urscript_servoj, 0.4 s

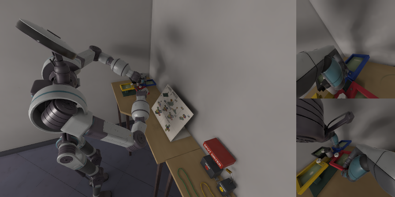R joints 55 8 -69 89 38 -41 69, 595 363 94, -25 70 -67, 94 33 0, 0, tips 23 43 152, 26 71 155, 9 56 78. L joints 86 66 -101 104 20 -79 115, 706 510 116, 26 22 -94, -55 -77 -33, 0, tips 29 -53 100, 26 -58 153, 8 -54 93. Torso joints 555. Base. Camera 201 -827 1019, 30 72 -62, 93 -36 3
servoj([0.9551, 0.1378, -1.2059, 1.5548, 0.6595, -0.7174, 1.2090]) # right
rq_move(254) # right
set_thumb([0.023, 0.043, 0.152]) # right
set_index([0.026, 0.071, 0.155]) # right
set_middle([0.009, 0.056, 0.078]) # right
servoj([1.5014, 1.1440, -1.7686, 1.8195, 0.3421, -1.3817, 2.0029]) # left
rq_move(255) # left
set_thumb([0.029, -0.053, 0.100]) # left
set_index([0.026, -0.058, 0.153]) # left
set_middle([0.008, -0.054, 0.093]) # left
set_torso([0.555])
set_base([0.000, 0.000, 0.0000])

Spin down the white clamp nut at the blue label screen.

servoj([0.9584, 0.1377, -1.2127, 1.5452, 0.6790, -0.7071, 1.1944]) # right
rq_move(255) # right
set_thumb([0.023, 0.070, 0.141]) # right
set_index([0.029, 0.043, 0.142]) # right
set_middle([0.009, 0.055, 0.079]) # right
servoj([1.5045, 1.1864, -1.7841, 1.8019, 0.3396, -1.3298, 1.9952]) # left
set_thumb([0.030, -0.054, 0.100]) # left
set_index([0.026, -0.059, 0.153]) # left
set_middle([0.008, -0.055, 0.093]) # left
set_base([0.000, 0.000, 0.0019])
